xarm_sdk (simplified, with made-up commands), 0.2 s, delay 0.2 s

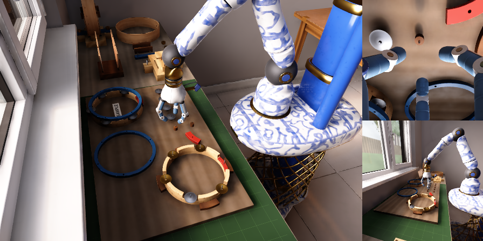R 455 -40 94, 1 1 -100, 48 88 1, 47, tips 0 -32 146, 27 16 147, -28 15 147. Base. Camera 667 697 758, -23 -71 -67, -95 30 1
arm.set_servo_cartesian([454.9, -40.4, 94.1, 179.5, 0.1, 151.2])
arm.set_gripper_position(281)
arm.move_thumb(0.0, -31.6, 146.3)
arm.move_index(27.2, 15.6, 147.0)
arm.move_middle(-27.5, 15.3, 146.8)
base.move(0.0, 0.0, 0.0)

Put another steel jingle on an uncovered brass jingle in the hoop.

arm.set_servo_cartesian([446.3, -106.8, 52.7, 179.9, 0.2, 151.1])
arm.set_gripper_position(285)
arm.move_thumb(0.0, -31.7, 146.3)
arm.move_index(27.3, 15.8, 147.0)
arm.move_middle(-28.0, 15.4, 146.8)
base.move(0.0, 0.1, 0.0)
